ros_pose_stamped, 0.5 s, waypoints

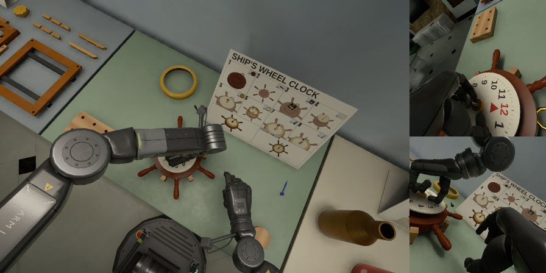R 477 -50 96, 37 32 -87, 77 42 48, 30, tips 14 16 125, 15 77 125, 6 43 74, -10 40 66, -22 39 59. L 488 144 63, 0 0 -100, 57 -82 0, 16, tips 17 -25 107, 17 -69 108, 6 -43 74, -10 -40 65, -21 -39 58. Base. Camera 361 9 788, 30 11 -95, 50 -86 6
right_pose: {position: {x: 0.4770, y: -0.0500, z: 0.0964}, orientation: {x: 0.481, y: 0.839, z: 0.241, w: 0.083}}
right_gripper: {position: 0.0296}
right_thumb: {thumb_x: 0.0144, thumb_y: 0.0158, thumb_z: 0.1246}
right_index: {index_x: 0.0153, index_y: 0.0773, index_z: 0.1251}
right_middle: {middle_x: 0.0061, middle_y: 0.0435, middle_z: 0.0745}
right_ring: {ring_x: -0.0100, ring_y: 0.0401, ring_z: 0.0662}
right_little: {little_x: -0.0215, little_y: 0.0387, little_z: 0.0592}
left_pose: {position: {x: 0.4876, y: 0.1442, z: 0.0629}, orientation: {x: 0.954, y: 0.301, z: 0.001, w: 0.001}}
left_gripper: {position: 0.0156}
left_thumb: {thumb_x: 0.0172, thumb_y: -0.0254, thumb_z: 0.1067}
left_index: {index_x: 0.0170, index_y: -0.0687, index_z: 0.1080}
left_middle: {middle_x: 0.0062, middle_y: -0.0434, middle_z: 0.0735}
left_ring: {ring_x: -0.0096, ring_y: -0.0401, ring_z: 0.0646}
left_little: {little_x: -0.0212, little_y: -0.0388, little_z: 0.0583}
base: {forward: 0.0000, left: 0.0000, turn_left: 0.000}

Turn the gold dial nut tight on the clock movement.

right_pose: {position: {x: 0.4769, y: -0.0500, z: 0.0964}, orientation: {x: 0.481, y: 0.839, z: 0.241, w: 0.084}}
right_gripper: {position: 0.0294}
right_thumb: {thumb_x: 0.0146, thumb_y: 0.0160, thumb_z: 0.1246}
right_index: {index_x: 0.0153, index_y: 0.0778, index_z: 0.1252}
right_middle: {middle_x: 0.0061, middle_y: 0.0440, middle_z: 0.0748}
right_ring: {ring_x: -0.0103, ring_y: 0.0401, ring_z: 0.0667}
right_little: {little_x: -0.0213, little_y: 0.0386, little_z: 0.0593}
left_pose: {position: {x: 0.4897, y: 0.1435, z: 0.0618}, orientation: {x: 0.657, y: 0.754, z: 0.000, w: 0.003}}
left_gripper: {position: 0.0157}
left_thumb: {thumb_x: 0.0172, thumb_y: -0.0255, thumb_z: 0.1067}
left_index: {index_x: 0.0169, index_y: -0.0687, index_z: 0.1079}
left_middle: {middle_x: 0.0063, middle_y: -0.0432, middle_z: 0.0735}
left_ring: {ring_x: -0.0097, ring_y: -0.0400, ring_z: 0.0647}
left_little: {little_x: -0.0209, little_y: -0.0389, little_z: 0.0586}
base: {forward: -0.0001, left: 0.0001, turn_left: 0.000}
